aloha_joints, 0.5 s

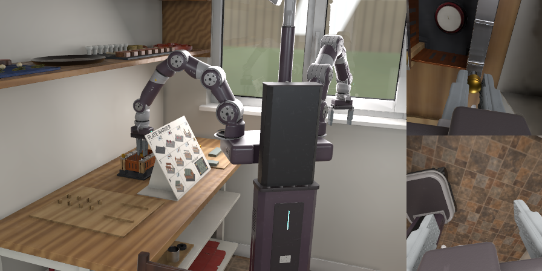R joints 47 13 16 107 0 44 -47, 303 -451 236, 0 0 -100, 0 -100 0, 94. L joints 64 29 24 93 0 33 -97, 237 555 128, 0 0 -100, -53 -85 0, 18. Torso joints 731. Base. Camera -1656 614 717, 95 -17 -26, -17 -98 2
[1.121, 0.512, 0.426, 1.616, 0.001, 0.582, -1.685, 0.19, 0.824, 0.233, 0.279, 1.861, 0.000, 0.769, -0.824, 1.00, 0.731, 0.000, 0.000, 0.000]

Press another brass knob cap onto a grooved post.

[1.124, 0.532, 0.434, 1.607, 0.002, 0.564, -1.688, 0.00, 0.824, 0.233, 0.279, 1.861, 0.000, 0.769, -0.824, 1.00, 0.731, 0.000, 0.000, -0.001]
